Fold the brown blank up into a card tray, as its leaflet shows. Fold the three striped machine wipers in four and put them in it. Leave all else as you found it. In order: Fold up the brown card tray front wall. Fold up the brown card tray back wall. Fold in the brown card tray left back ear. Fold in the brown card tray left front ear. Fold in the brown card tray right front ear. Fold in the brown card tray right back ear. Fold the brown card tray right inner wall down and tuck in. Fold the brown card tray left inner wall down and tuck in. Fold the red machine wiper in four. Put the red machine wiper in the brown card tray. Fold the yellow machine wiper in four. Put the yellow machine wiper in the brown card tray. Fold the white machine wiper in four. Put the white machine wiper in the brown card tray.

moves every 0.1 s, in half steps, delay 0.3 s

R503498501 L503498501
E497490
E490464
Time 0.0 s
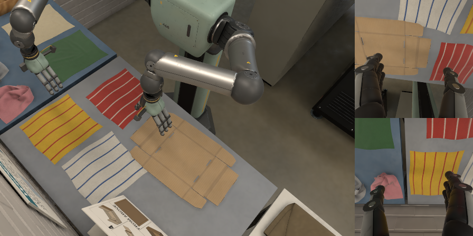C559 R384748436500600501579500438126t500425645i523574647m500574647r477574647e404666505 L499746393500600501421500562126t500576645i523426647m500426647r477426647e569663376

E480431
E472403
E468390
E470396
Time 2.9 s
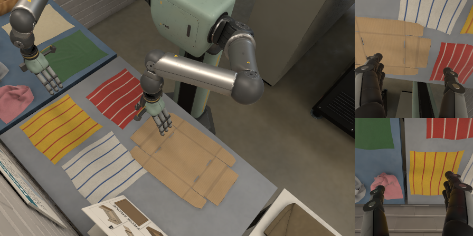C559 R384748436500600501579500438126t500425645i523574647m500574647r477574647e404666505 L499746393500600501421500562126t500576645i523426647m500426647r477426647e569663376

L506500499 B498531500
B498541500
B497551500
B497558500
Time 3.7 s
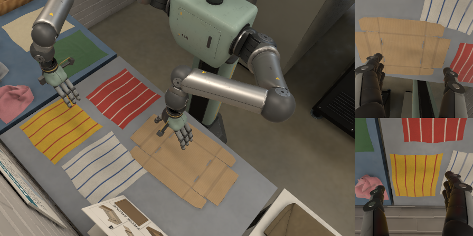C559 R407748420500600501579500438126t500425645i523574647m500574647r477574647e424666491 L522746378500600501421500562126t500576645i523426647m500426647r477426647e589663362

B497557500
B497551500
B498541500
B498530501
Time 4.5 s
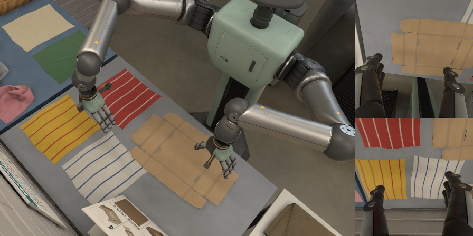C559 R444748394500600501579501439126t500425645i523574647m500574647r477574647e462666465 L559746352500600501421499561126t500576645i523426647m500426647r477426647e627663335

hold
hold
hold
E490502
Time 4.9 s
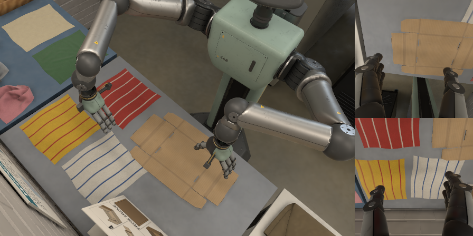C559 R443748395500600501579500438126t500425645i523574647m500574647r477574647e464666464 L558746352500600501421500562126t500576645i523426647m500426647r477426647e628663334

E465504
E435508
E413510
E412510
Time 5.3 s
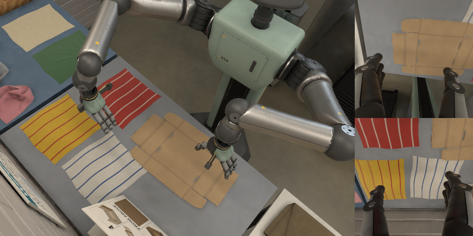C559 R444748394500600501579500438126t500425645i523574647m500574647r477574647e464666464 L558746352500600501421500562126t500576645i523426647m500426647r477426647e628663334

E434507
hold
hold
hold
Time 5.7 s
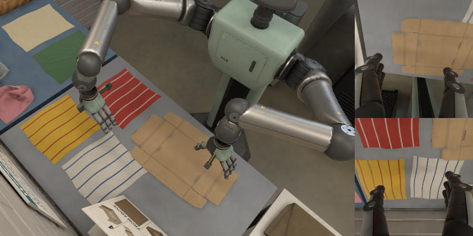C559 R444748395500600501579500438126t500425645i523574647m500574647r477574647e464666464 L558746352500600501421500562126t500576645i523426647m500426647r477426647e628663334

hold
hold
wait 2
Ri500503499r500503499
Ri500511495r500511495
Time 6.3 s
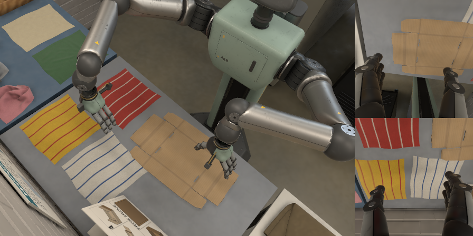C559 R444748395500600501579500438126t500425645i523574647m500574647r477574647e464666464 L558746352500600501421500562126t500576645i523426647m500426647r477426647e628663334

Ri500517491r500517491
Ri500521487r500521487
Ri500517489r500517489
Ri500512492r500512492
Ri500508494r500508494
hold
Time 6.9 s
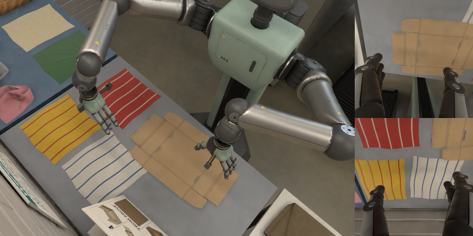C559 R444748395500600501579500438126t500425645i523589639m500574647r477589639e464666464 L558746352500600501421500562126t500576645i523426647m500426647r477426647e628663334

hold
R515500503500494500500t500504500m500496500 L501504502t500496500i500504500m500504500r500504500
R535502509498486501500t500507500m500493500e502486509 L501512504t500493500i500508500m500508500r500508500e496498501
R549502510500480503500t500510500m500490500e507472515 L501518504t500490500i500510500m500510500r500510500e494496502
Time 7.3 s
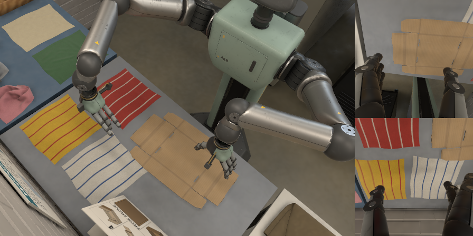C559 R444748395500600501579500438126t500424645i523602630m500574647r477602630e464666464 L558746352500600501421500562126t500576645i523426647m500426647r477426647e628663334

R558504513500476503500t500511500m500490500e510468513 L501518504t500489500i500510500m500510500r500510500e494496502
R564506511498474501500t500509500m500490500e510468510 L501522504t500491500i500510500m500510500r500510500e491498502
R564508511498474501500t500508500m500489500e507478509 L501524504t500492500i500511500m500511500r500511500e491500502
R567510511498472501500t500506499m500489499e502490506 L501524504t500494500i500511500m500511500r500511500e491500502
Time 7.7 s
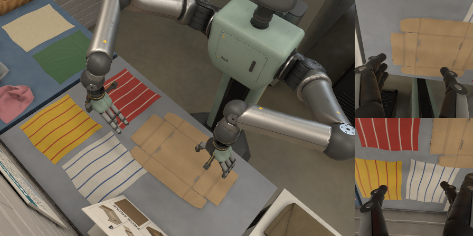C559 R451749396499600500585501448115t500432645i523602629m500565647r477602629e464663467 L558749353500600501421500562115t500568645i523435647m500435647r477435647e628663334

R570514511498470501500t500506499m500489499 L501524504t500494500i500504500m500504500r500504500e491500502
R571514510498470501500t500506499m500490498 L499526506t500493500i500504500m500504500r500504500e490496503
R573516512500468503500t500507500m500489494 L499528506t500492499i500504500m500504500r500504500e487492505
R575518512500468503500t500508500m500489490 L499526506t500500499i500502500m500502500r500502500e487496503
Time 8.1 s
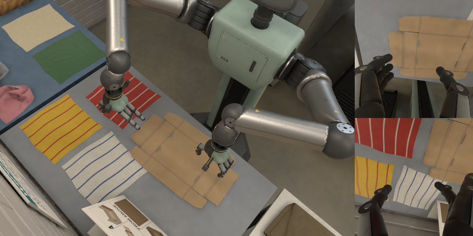C559 R465751398497600499594502467093t500442645i523602629m500552647r477602629e466658470 L558754353500600501421500562094t500559646i523448647m500448647r477448647e626662335

R577520511498468501500t500509500m500489487 L501526504t500489500i500509500m500509500r500509500
R579522510498466501500t500510496m500490489 L501530504t500501500i500501500m500501500r500501500
R581524510498466501500t500510493m500490494 L499530506t500497500
R581524510498466501500t500509491m500491498e503514468 L501530507t500491500i500503500m500503500r500503500
